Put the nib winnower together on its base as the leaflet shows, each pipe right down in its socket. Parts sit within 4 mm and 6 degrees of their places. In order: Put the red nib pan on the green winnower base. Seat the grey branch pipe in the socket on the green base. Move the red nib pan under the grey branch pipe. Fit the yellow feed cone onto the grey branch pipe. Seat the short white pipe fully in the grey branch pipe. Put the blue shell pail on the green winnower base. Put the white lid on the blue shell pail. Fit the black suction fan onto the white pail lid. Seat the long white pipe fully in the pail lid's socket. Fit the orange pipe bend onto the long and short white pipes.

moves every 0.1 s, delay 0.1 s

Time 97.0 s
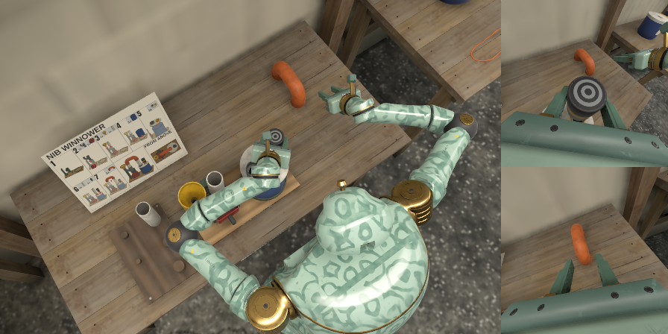C570 R569823435464563569590504544041e659783381 L521802380518560578597500477056e453791300

L502511499
L500506499
hold
hold
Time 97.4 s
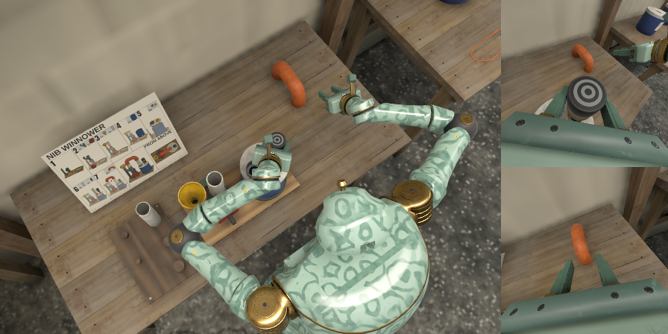C570 R569823435464563569590504544041e659783381 L522806380519561577597500476056e454794299

hold
L499499499
L498498497501501499500
L497498496
L498500497
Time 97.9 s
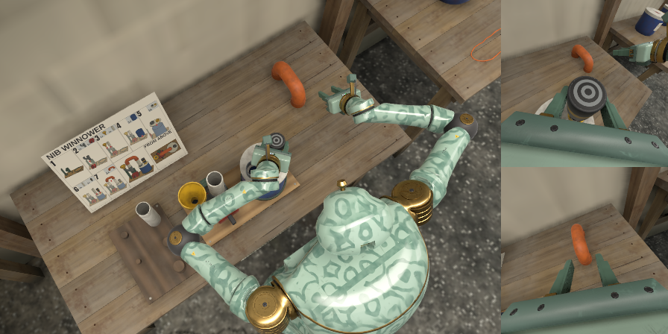C570 R569823435464563569590504544041e659783381 L521805379520560578597499476056e453794298

L500503498
L500505499
L500505499
L500504499
